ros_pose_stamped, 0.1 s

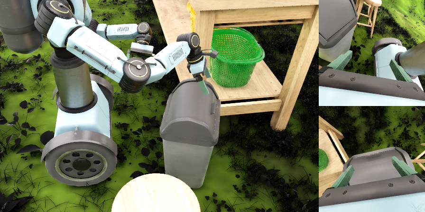R 584 -223 584, 42 -15 -89, -34 -94 0, 110. L 318 59 500, -24 -80 -55, -97 16 19, 110. Camera 222 -1238 1360, 12 75 -65, 99 -15 1
right_pose: {position: {x: 0.5845, y: -0.2227, z: 0.5838}, orientation: {x: 0.959, y: -0.165, z: 0.228, w: 0.040}}
right_gripper: {position: 0.1098}
left_pose: {position: {x: 0.3183, y: 0.0591, z: 0.5002}, orientation: {x: 0.603, y: -0.642, z: 0.238, w: 0.410}}
left_gripper: {position: 0.1100}

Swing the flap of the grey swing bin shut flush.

finished: true
